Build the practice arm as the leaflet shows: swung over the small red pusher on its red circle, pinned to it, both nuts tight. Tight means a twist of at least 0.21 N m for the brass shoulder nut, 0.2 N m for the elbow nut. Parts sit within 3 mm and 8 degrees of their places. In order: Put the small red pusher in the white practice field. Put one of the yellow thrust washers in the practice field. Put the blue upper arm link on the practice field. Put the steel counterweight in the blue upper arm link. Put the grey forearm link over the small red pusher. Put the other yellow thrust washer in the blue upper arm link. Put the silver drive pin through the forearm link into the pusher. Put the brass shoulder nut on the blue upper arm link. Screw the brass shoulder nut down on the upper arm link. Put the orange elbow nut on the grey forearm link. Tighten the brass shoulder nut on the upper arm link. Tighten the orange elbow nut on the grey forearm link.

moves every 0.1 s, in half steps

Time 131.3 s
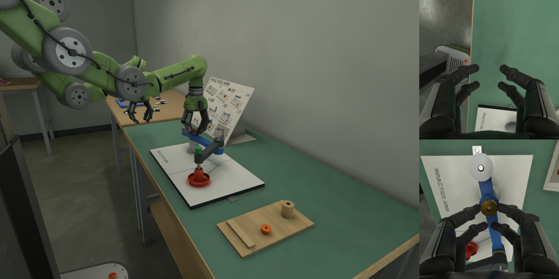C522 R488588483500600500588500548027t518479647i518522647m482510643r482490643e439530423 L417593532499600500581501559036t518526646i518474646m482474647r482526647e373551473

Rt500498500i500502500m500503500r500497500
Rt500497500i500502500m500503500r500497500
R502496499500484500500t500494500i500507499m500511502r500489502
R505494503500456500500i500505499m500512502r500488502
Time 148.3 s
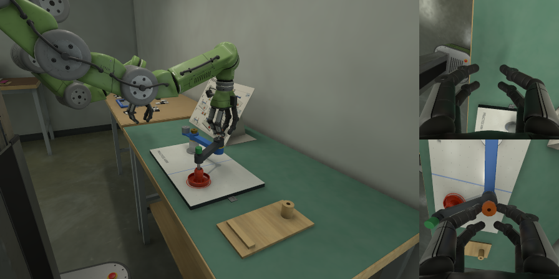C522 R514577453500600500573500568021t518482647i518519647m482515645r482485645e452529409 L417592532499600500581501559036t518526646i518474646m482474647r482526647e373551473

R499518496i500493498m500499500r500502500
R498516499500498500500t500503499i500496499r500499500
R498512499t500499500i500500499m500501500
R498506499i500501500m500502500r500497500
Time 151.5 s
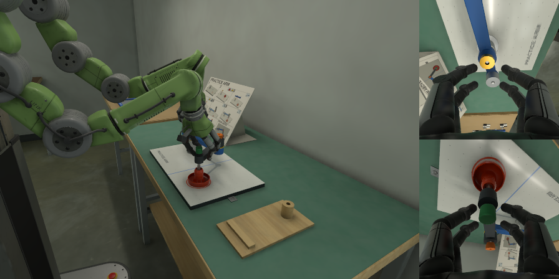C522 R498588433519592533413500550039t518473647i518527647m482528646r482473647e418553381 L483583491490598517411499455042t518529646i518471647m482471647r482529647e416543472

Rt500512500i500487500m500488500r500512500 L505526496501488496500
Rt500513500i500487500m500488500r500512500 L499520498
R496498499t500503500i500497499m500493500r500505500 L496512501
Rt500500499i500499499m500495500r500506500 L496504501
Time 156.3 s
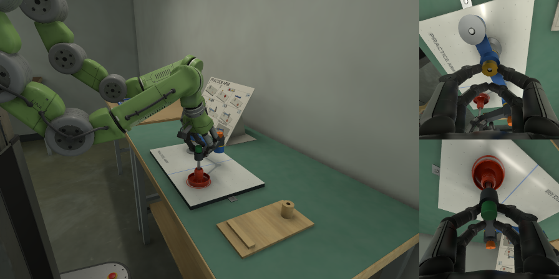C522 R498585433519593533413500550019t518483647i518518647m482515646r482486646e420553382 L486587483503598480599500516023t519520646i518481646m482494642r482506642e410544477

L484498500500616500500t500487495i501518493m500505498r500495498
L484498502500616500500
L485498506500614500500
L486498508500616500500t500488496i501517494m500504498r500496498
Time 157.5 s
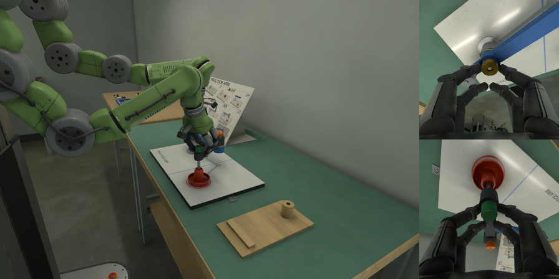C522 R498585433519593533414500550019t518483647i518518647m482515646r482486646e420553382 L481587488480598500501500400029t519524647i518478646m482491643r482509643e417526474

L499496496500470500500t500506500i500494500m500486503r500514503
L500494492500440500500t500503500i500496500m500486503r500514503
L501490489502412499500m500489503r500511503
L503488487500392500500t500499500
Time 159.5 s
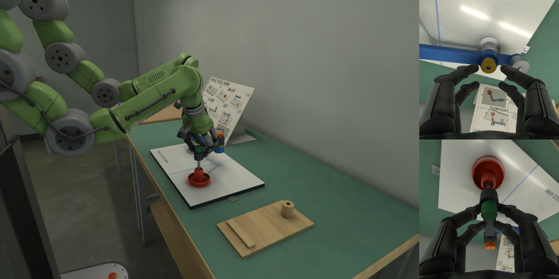C522 R498585433519593533414500550019t518483647i518518647m482515646r482486646e420553382 L488585491513598516421500562038t519527647i518474646m482473647r482527647e407548471

L485498506500380500500
L485498504500380500500
L484498500500380500500
L482500497500382500500
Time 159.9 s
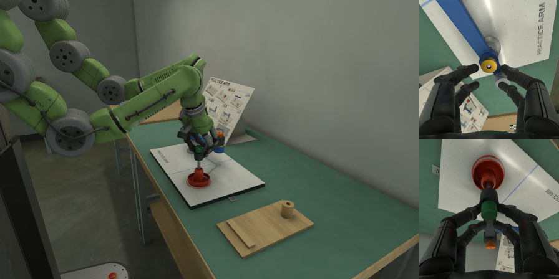C522 R498585433519593533414500550019t518483647i518518647m482515646r482486646e420553382 L484585492496598520403500477038t519527647i518474646m482473647r482527647e412545471

L484504494500382500500
L485508492500384500500t500497500i500502500m500503500r500497500
L489508491500400500500t500492500i500504500m500505500r500495500
L492504492500422500500t500495500i500504500m500505500r500495500
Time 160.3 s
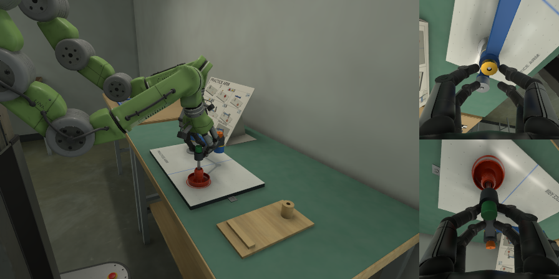C522 R498585433519593533414500550019t518483647i518518647m482515646r482486646e420553382 L482587490483598511447500415031t519522647i518476646m482477647r482524647e417542472

L495500495500456500500t500495500i500504500m500505500r500495500
Lt500496500i500504500m500505500r500495500
Lt500499500i500504500m500504500r500495500
Lt500499500i500501500m500501500r500499500
Lt500492497i500510497m500510497r500490497
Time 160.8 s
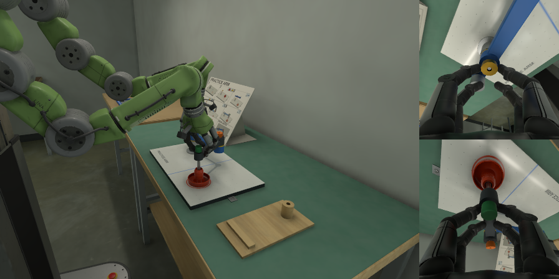C522 R498585433519593533414500550019t518483647i518518647m482515646r482486646e420553382 L482587489481598509458500409026t519521647i518479647m482482647r482518647e418541473

L498498501500506500500t500484494i500520492m500519492r500481492
L499496502500528500500t500481493i500524490m500522490r500478490
R499496498 L501496504500556500500t500484493i500521491m500513493r500487493
L504496507499586498500t500485494i500520492m500507497r500493497
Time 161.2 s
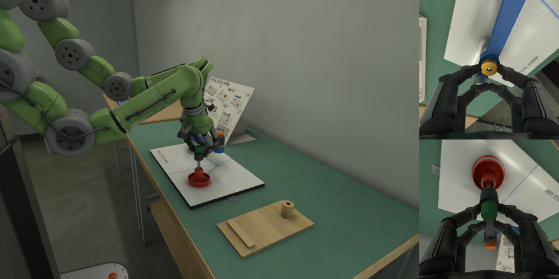C522 R498585433519593533413500550019t518483647i518518647m482515646r482486646e420553382 L482587490483598512440500420022t519519646i518481646m482494642r482506642e417542472

L508496508499606498500t500487495i500517494m500504499r500496499
R498494499 L510496506500616500500t499488496i500515495m500502500r500498500
L511496503500616500500t499489497i500514496m500502500r500499500
L512498499500616500500t499491497i500513496m500501500r500499500
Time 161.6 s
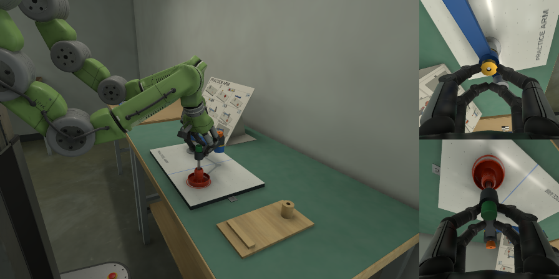C522 R498585433519593533413500550019t518483647i518518647m482515646r482487646e420553382 L485587492498598520401500489023t518519647i518480646m482493643r482507643e412545471

L512498497500616500500t500492498i500511497m500499501r500501501
L510498493500616500500t500494498i500508497m500496501r500504501
L508498492500614500500t500496499i500507498m500495502r500505502
L505498488500616500500i500505499m500494502r500506502
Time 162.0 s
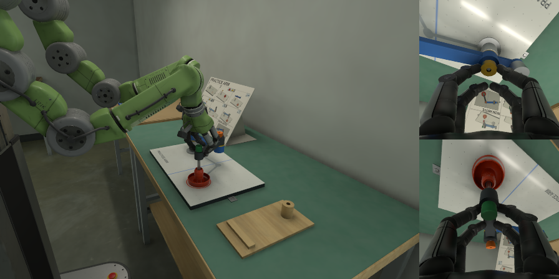C522 R498585433519593532413500550019t518483647i518518647m482515646r482487646e420553382 L488587491513598515427500568024t518519647i518479647m482490644r482510644e406548471

L505498488499616498500t500497499i500504499m500495502r500505502
L503498487500616500500m500496501r500504501
L500498485500616500500t500497499i500504499
L496500485500616500500m500499500
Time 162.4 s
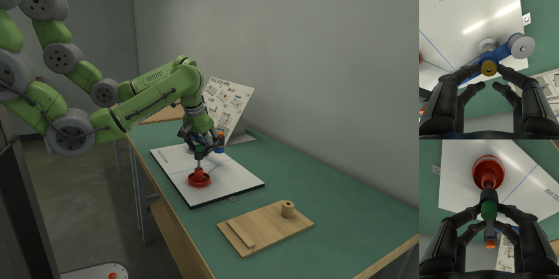C522 R498585433519593533413500550019t518483647i518518647m482515646r482486646e420553382 L490587487520598499504500600025t519520647i518479647m482485646r482515646e404548473

L494500485500616500500t500495498i500507498m500502499r500498499
L490498486500616500500t500494498i500509497m500504499r500496499
L489498489500616500500t500492497i500510497m500505498r500495498
L487498491500616500500t500491497i500511496m500506498r500494498
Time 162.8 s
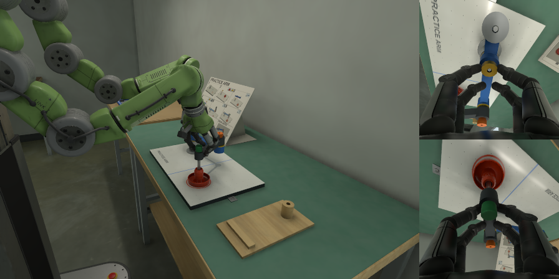C522 R498585433519593533414500550019t518483647i518518647m482515646r482486646e420553382 L488587484512598484578500563024t519520647i518480647m482488645r482512645e407545476

Rm500464477r500534478 L485498492500616500500m500504498r500496498
L482498495500616500500t500492498i500510497m500501500r500499500
L483498499500614500500t500494498i500507498
L485498500500598500500t500498499i500502499
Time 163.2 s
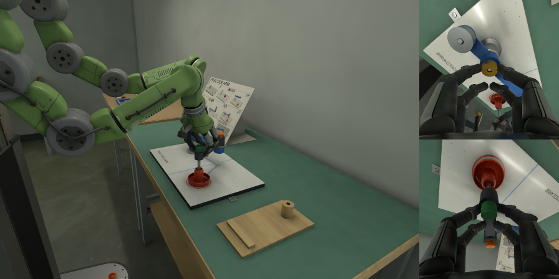C522 R498585433519593533414500550019t518483647i518518647m482515646r482486646e420553382 L485587484497598480599500483024t519520647i518480646m482491644r482509644e413538477

L488498501500576500500t499500500i500499500m500499500r500501500
L490498501500544500500t500501500i500499500m500498500r500502500
L494498500500516500500t500501500i500498500m500497500r500503500
Lt500501499i500498500m500497500r500503500
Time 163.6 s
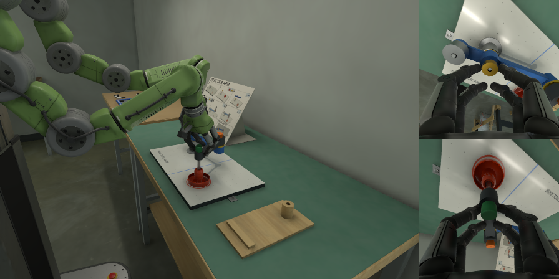C522 R498585433519593533413500550019t518483647i518518647m482515646r482486646e420553382 L483587484490598482586500450029t519523648i518478647m482489644r482511644e415535477

L498498499500494500500t500504499i500494500m500492501r500508501
L501498498500470500500t499506499m500488502r500512502
L505496496500442500500i500497500m500488502r500512502
Re502502499 L508490498500414500500t500501500m500491502r500509502e484508500
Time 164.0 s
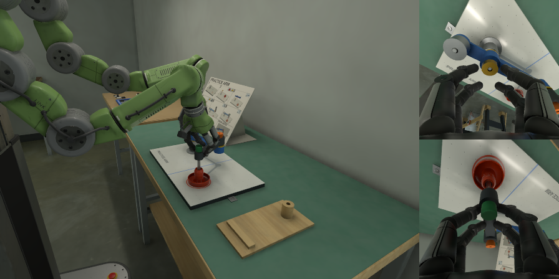C522 R498585433519593533414500550019t518483647i518518647m482515646r482486646e420553382 L484587483494598481595500469039t518528647i518473647m482479645r482521645e414537477

L510488499500396500500t500499500
L511494501500386500500m500497501r500503501
L511504503500386500500
L507508504500402500500r500501500
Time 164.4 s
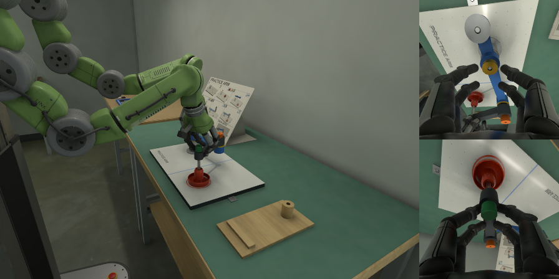C522 R498585433519593532414500550019t518483647i518518647m482515646r482486646e420553382 L487586484509598482588501547038t519528647i518473647m482474647r482526647e408541476

L505504505500424500500
L503500503500456500500
hold
hold
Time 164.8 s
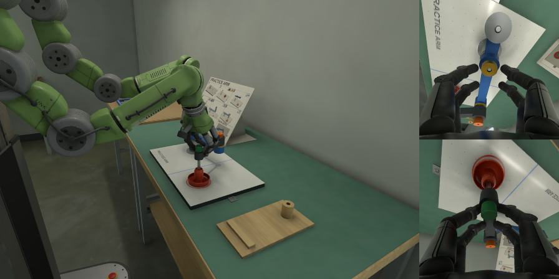C522 R498585433519593532414500550019t518483647i518518647m482515646r482486646e420553382 L489587485515598486566501575038t518528647i518473647m482474647r482527647e406544475

hold
hold
L496498495501518498500
L496500493501534498500t500497500i500503500m500503500r500497500
L496500495500526500500t500492500i500505500m500506500r500495500
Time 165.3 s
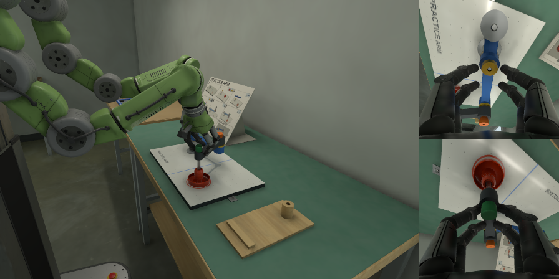C522 R498585433519593533414500550019t518483647i518518647m482515646r482486646e420553382 L488587484514598485575500566037t518527647i518474647m482474647r482526647e407544475

L498498499500510500500t500495500i500505500r500495500
Lt500495500i500505500m500506500r500495500
Lt500496500i500505500m500505500r500495500
Lt500497499i500505499m500505499r500495499
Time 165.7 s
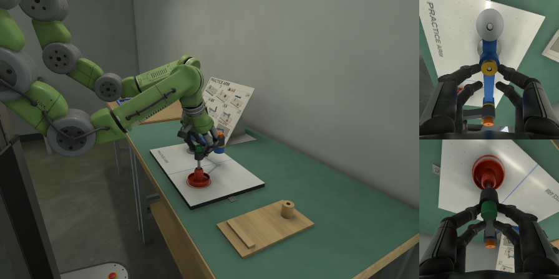C522 R498585433519593533414500550019t518483647i518518647m482515646r482486646e420553382 L488587484513598484578500563026t518521647i518479647m482481647r482520647e407543476

Lt500488495i500517493m500517493r500483493
Lt500480491i500528486m500527486r500473487
L498498499500504500500t500476489i500532483m500528484r500472485
L495498497500522500500t500475488i500534482m500520488r500480488
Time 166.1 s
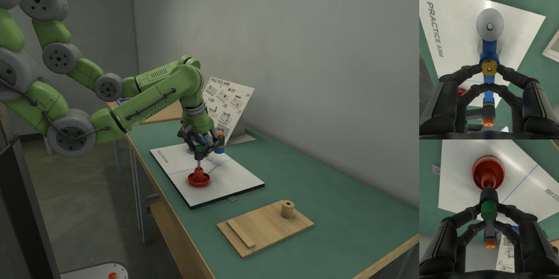C522 R498585433519593533414500550019t518483647i518518647m482515646r482486646e420553382 L488587484513598484578500562022t519519646i518481646m482495641r482506641e407543476

L493496496500542500500t500473488i500536481m500522488r500478488
Rt500527487m500464476 L493496496500552500500
L491498496500556500500t499473487m500522487
L491498496500556500500
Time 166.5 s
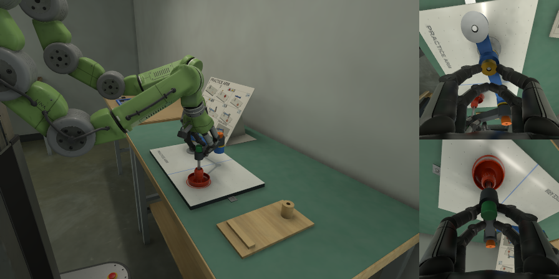C522 R498585433519593532414500550019t518483647i518518647m482515646r482486646e420553382 L487587483507598481595500531021t519518646i518481646m482496641r482506642e409541476

L491498498500554500500
L489496499500554500500
L489498499500556500500
L491498498500556500500
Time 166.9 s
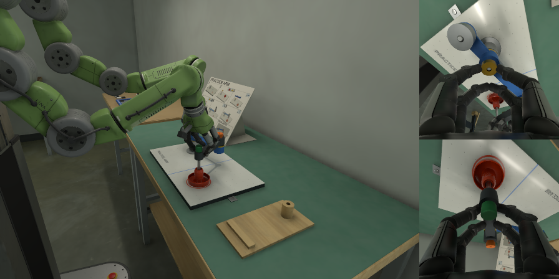C522 R498585433519593532414500550019t518483647i518518647m482515646r482486646e420553382 L485587483499598479600500492022t519518646i518480646m482496641r482506642e412537477

L492498500500554500500
L494498500500534500500t499475488m500521487r500479487
L496498499502514499500
hold
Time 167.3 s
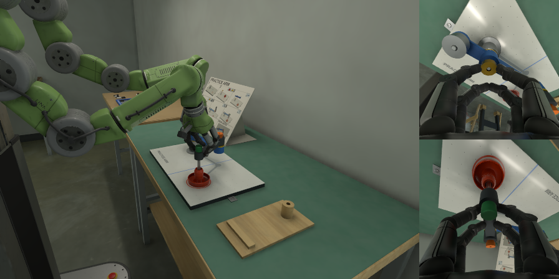C522 R498585433519593532414500550019t518483647i518518647m482515646r482486646e420553382 L484587483494598481595500469022t520518646i518480646m482496641r482506642e414535477

hold
L496498501500518500500
L494498502500532500500
L494498502500524500500
